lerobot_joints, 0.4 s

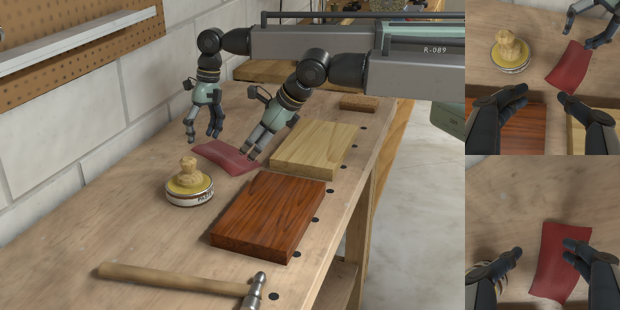R joints 32 90 262 8 -82 117, 676 -523 58, 19 4 -98, -84 -51 -19, 63, tips 0 -41 145, 12 39 147, -12 39 147. L joints -39 91 184 8 -57 85, 612 -315 108, 37 -44 -82, -68 -73 8, 45, tips 0 32 146, 12 -30 147, -12 -31 147. Torso joints 664. Camera 969 613 615, -28 -84 -47, -94 34 -5
{"right_j1.pos": 32.0, "right_j2.pos": 90.4, "right_j3.pos": 261.6, "right_j4.pos": 7.7, "right_j5.pos": -82.1, "right_j6.pos": 116.8, "right_grip.pos": 50, "right_thumb_x.pos": 0.0, "right_thumb_y.pos": -40.6, "right_thumb_z.pos": 145.3, "right_index_x.pos": 11.5, "right_index_y.pos": 39.3, "right_index_z.pos": 147.0, "right_middle_x.pos": -11.5, "right_middle_y.pos": 39.5, "right_middle_z.pos": 146.7, "left_j1.pos": -38.6, "left_j2.pos": 91.4, "left_j3.pos": 183.9, "left_j4.pos": 7.9, "left_j5.pos": -57.0, "left_j6.pos": 84.6, "left_grip.pos": 36, "left_thumb_x.pos": 0.0, "left_thumb_y.pos": 32.0, "left_thumb_z.pos": 145.7, "left_index_x.pos": 11.5, "left_index_y.pos": -30.4, "left_index_z.pos": 146.8, "left_middle_x.pos": -11.5, "left_middle_y.pos": -30.7, "left_middle_z.pos": 146.9, "t1.pos": 664.0}

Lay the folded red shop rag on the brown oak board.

{"right_j1.pos": 31.4, "right_j2.pos": 91.2, "right_j3.pos": 254.6, "right_j4.pos": 6.9, "right_j5.pos": -85.9, "right_j6.pos": 98.6, "right_grip.pos": 50, "right_thumb_x.pos": 0.0, "right_thumb_y.pos": -40.9, "right_thumb_z.pos": 145.3, "right_index_x.pos": 11.5, "right_index_y.pos": 39.7, "right_index_z.pos": 147.0, "right_middle_x.pos": -11.5, "right_middle_y.pos": 39.6, "right_middle_z.pos": 146.7, "left_j1.pos": -38.7, "left_j2.pos": 95.0, "left_j3.pos": 190.7, "left_j4.pos": 1.3, "left_j5.pos": -68.4, "left_j6.pos": 104.1, "left_grip.pos": 37, "left_thumb_x.pos": 0.0, "left_thumb_y.pos": 32.0, "left_thumb_z.pos": 145.7, "left_index_x.pos": 11.5, "left_index_y.pos": -31.0, "left_index_z.pos": 146.7, "left_middle_x.pos": -11.5, "left_middle_y.pos": -30.7, "left_middle_z.pos": 146.6, "t1.pos": 664.0}
